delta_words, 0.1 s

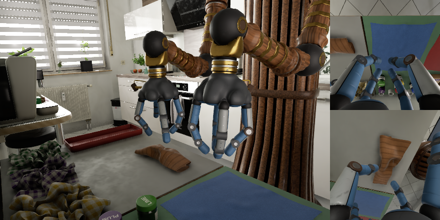R -27 232 737, 0 100 0, 99 0 14, 58, tips 0 -39 179, 146 0 158, 0 39 179, -146 0 157. L 116 216 515, -11 99 -8, 98 10 -15, 34, tips 0 27 179, 27 0 179, 0 -27 179, -26 0 179. Base. Camera 1100, -1 22 98, 100 5 0

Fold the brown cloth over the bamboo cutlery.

R up 2 cw 6 open 1t500500500i500500500m500500500r501500500 L right 0 open 1t500500500i501500500m500500500r500500500 B500500500
